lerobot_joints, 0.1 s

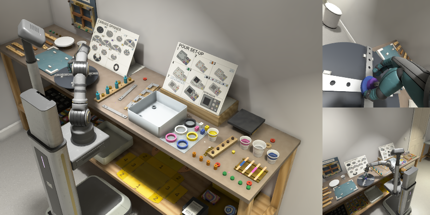R joints -35 27 14 78 29 57 -69, 348 422 925, 1 0 -100, -22 97 0, 46, tips 11 8 105, 20 67 106, 5 66 105. Torso joints 418. Base. Camera -856 -1417 2248, 59 53 -61, 66 -75 -1
{"j1.pos": -34.5, "j2.pos": 26.7, "j3.pos": 14.1, "j4.pos": 78.4, "j5.pos": 28.7, "j6.pos": 57.0, "j7.pos": -69.0, "grip.pos": 57, "thumb_x.pos": 10.6, "thumb_y.pos": 7.7, "thumb_z.pos": 104.5, "index_x.pos": 20.0, "index_y.pos": 66.9, "index_z.pos": 105.8, "middle_x.pos": 5.5, "middle_y.pos": 66.3, "middle_z.pos": 105.3, "t1.pos": 417.7, "forward.pos": 0.0, "left.pos": 0.0, "turn_left.pos": 0.0}

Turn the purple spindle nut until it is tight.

{"j1.pos": -34.1, "j2.pos": 25.6, "j3.pos": 13.1, "j4.pos": 80.2, "j5.pos": 29.2, "j6.pos": 54.4, "j7.pos": -66.1, "grip.pos": 53, "thumb_x.pos": 12.6, "thumb_y.pos": 11.4, "thumb_z.pos": 104.5, "index_x.pos": 20.0, "index_y.pos": 66.8, "index_z.pos": 105.8, "middle_x.pos": 5.5, "middle_y.pos": 66.4, "middle_z.pos": 105.3, "t1.pos": 417.7, "forward.pos": 0.0, "left.pos": 0.2, "turn_left.pos": 0.0}
